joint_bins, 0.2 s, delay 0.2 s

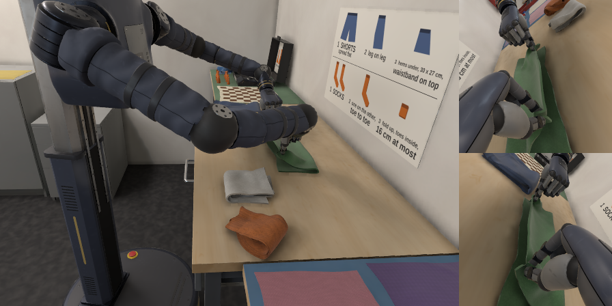R joints 63 11 -80 65 107 -49 -59, 537 111 198, -2 24 -97, -6 97 24, 0, tips 17 40 125, 16 55 126, 7 45 63, -11 43 56, -22 42 51. L joints 32 70 -48 84 127 -58 -84, 481 352 198, 8 -23 -97, -32 91 -24, 0, tips 14 -38 125, 16 -54 126, 6 -45 63, -10 -43 56, -22 -42 51. Torso joints 759. Base. Camera 451 -801 624, -9 89 -45, 99 12 4

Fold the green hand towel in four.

128 130 128 129 129 128 127 88 128 116 128 128 138 128 128 129 129 128 128 129 128 128 129 127 129 129 127 129 127 126 88 128 140 128 127 118 127 128 128 130 128 129 131 128 129 131 129 128 128 128
